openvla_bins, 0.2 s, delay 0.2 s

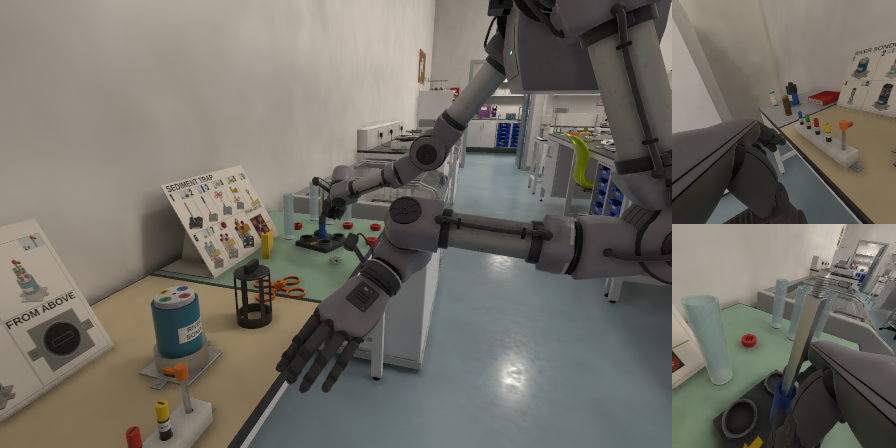R -49 -3 1404, -41 86 30, 21 -23 95, 17, tips 15 23 108, 23 65 110, 5 44 63, -12 43 57, -28 40 51. L -36 193 581, -46 84 28, 46 -5 89, 96, tips 15 12 123, 26 -105 124, 5 -106 125, -16 -106 122, -40 -102 103. Base. Camera 1284, 0 -96 -29

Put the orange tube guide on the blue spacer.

130 123 126 128 128 128 56 128 129 128 128 128 128 128 127 131 128 129 129 128 127 129 128 128 128 128 128 128 255 128 128 128 128 128 128 128 128 128 128 128 128 128 128 128 128 128 128
